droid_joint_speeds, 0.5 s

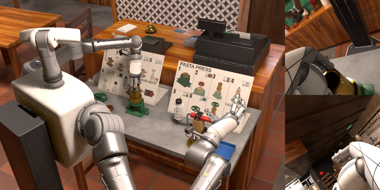R joints -33 53 38 128 -117 2 -106, 452 -436 447, 79 62 2, 55 -72 43, 104, tips 9 -10 133, 25 112 135, 7 113 135, -11 113 131. L joints 68 47 -63 75 117 -93 -98, 636 219 169, 1 -1 -100, 74 67 0, 46, tips 14 -20 134, 26 -82 135, 6 -81 135, -11 -46 60. Torso joints 807. Base. Camera -428 -936 1174, 58 59 -56, 69 -72 -6

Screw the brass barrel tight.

[0.00, 0.00, 0.00, 0.00, 0.00, 0.00, 0.00, 0.00, 0.000, 0.000, 0.000, 0.000, 0.000, 0.000, 0.000, 0.000, 0.000, 0.000, 0.000, 0.000, 0.02, -0.04, -0.01, -0.04, -0.02, -0.09, -0.13, 0.53, -0.003, 0.054, 0.011, 0.004, -0.032, 0.005, -0.001, -0.032, 0.008, 0.000, 0.000, 0.000, 0.000, 0.000, 0.000, 0.000]
